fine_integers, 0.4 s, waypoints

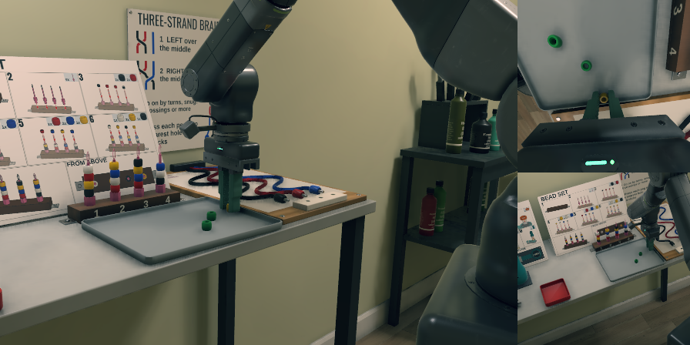R 579 -202 19, 0 0 -100, 94 -35 0, 16. Camera 96 579 272, 47 -86 -20, -88 -48 3
57919,-20227,1938,-25798,-17898,-34,1635

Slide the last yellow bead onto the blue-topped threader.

60146,-20000,9479,-28603,-12975,-61,1209
